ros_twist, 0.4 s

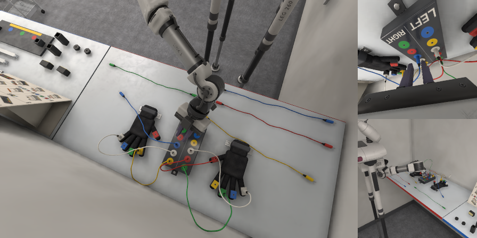R 791 33 938, 61 -13 -78, 20 98 -1, 21. Base. Camera 873 119 1534, -21 -21 -95, -50 86 -7

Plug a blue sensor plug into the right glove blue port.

twist: {linear: {x: -0.037, y: -0.096, z: 0.050}, angular: {x: 0.04, y: 0.47, z: 0.48}}
gripper: {position: 0.021}
cmd_vel: {linear: {x: 0.000, y: 0.000}, angular: {z: 0.000}}
